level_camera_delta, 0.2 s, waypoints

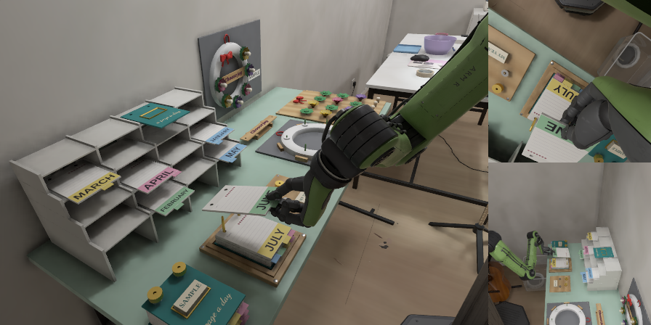R 36 373 459, -78 37 50, 28 93 -26, 0, tips 15 41 123, 24 53 126, 6 53 125, -10 43 56. Base. Camera 518, -3 53 85, 100 5 0

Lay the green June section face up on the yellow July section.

R506509504500503499500t510550460i491468480m497471478r500500500 B500500500
